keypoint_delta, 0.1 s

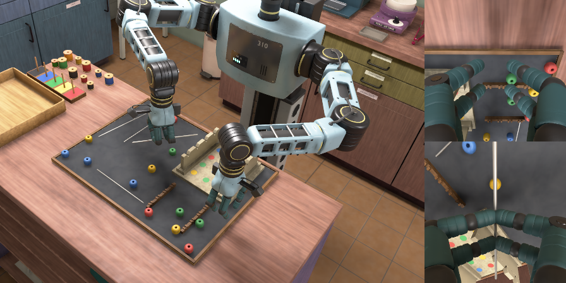R -82 832 906, -1 100 -8, -33 7 94, 0, tips 19 -5 108, 19 6 108, -19 5 108, -19 -5 109. L 102 849 697, 0 100 0, -61 0 -79, 26, tips 19 21 131, 19 -21 131, -19 -21 131, -19 21 131. Base. Camera 949, 5 67 74, 100 -8 0

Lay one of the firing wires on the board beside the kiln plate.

R524501465487498488500500490t500502498i500497498m500497497r500503497 L500500500498500496503500504t500501500i500500500m500500500r500500500
